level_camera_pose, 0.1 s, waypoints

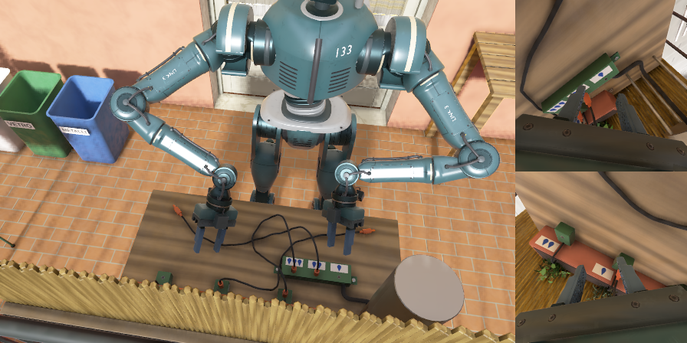R -141 955 417, -26 72 -65, 82 52 25, 50. L 222 955 420, -6 73 -68, 56 -54 -63, 50. Base. Camera 1043, 0 82 58, 100 0 0
R465739354474572435582552525050 L555739355494573432556446437050 B500500500

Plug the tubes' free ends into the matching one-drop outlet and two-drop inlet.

R461737361450571450568568529050 L561738361521572434537431437050
